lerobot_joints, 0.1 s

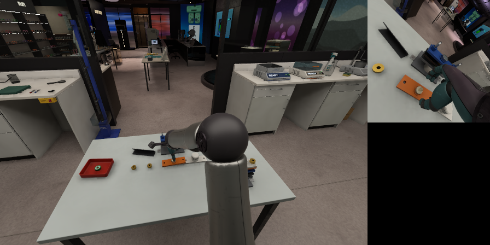R joints 1 29 9 98 -43 22 45, 621 32 69, 0 -8 -100, 100 -10 0, 56, tips 15 11 124, 23 82 125, 6 82 125, -10 40 66, -22 39 59. Torso joints 586. Base. Camera 28 131 672, 81 -22 -54, -26 -97 0
{"j1.pos": 1.1, "j2.pos": 29.1, "j3.pos": 8.9, "j4.pos": 98.3, "j5.pos": -42.9, "j6.pos": 21.8, "j7.pos": 45.3, "grip.pos": 58, "thumb_x.pos": 15.0, "thumb_y.pos": 11.2, "thumb_z.pos": 124.3, "index_x.pos": 23.4, "index_y.pos": 82.3, "index_z.pos": 125.4, "middle_x.pos": 6.3, "middle_y.pos": 81.8, "middle_z.pos": 125.4, "ring_x.pos": -10.0, "ring_y.pos": 40.5, "ring_z.pos": 65.9, "little_x.pos": -21.7, "little_y.pos": 39.5, "little_z.pos": 59.2, "t1.pos": 585.6, "forward.pos": 0.0, "left.pos": 0.0, "turn_left.pos": 0.0}

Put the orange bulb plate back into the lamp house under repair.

{"j1.pos": -1.5, "j2.pos": 31.1, "j3.pos": 5.4, "j4.pos": 99.2, "j5.pos": -45.1, "j6.pos": 18.6, "j7.pos": 49.2, "grip.pos": 58, "thumb_x.pos": 15.2, "thumb_y.pos": 10.5, "thumb_z.pos": 124.4, "index_x.pos": 23.4, "index_y.pos": 82.1, "index_z.pos": 125.4, "middle_x.pos": 6.3, "middle_y.pos": 81.6, "middle_z.pos": 125.3, "ring_x.pos": -10.0, "ring_y.pos": 40.5, "ring_z.pos": 65.8, "little_x.pos": -21.4, "little_y.pos": 39.5, "little_z.pos": 59.3, "t1.pos": 585.6, "forward.pos": 0.0, "left.pos": 0.0, "turn_left.pos": 0.0}
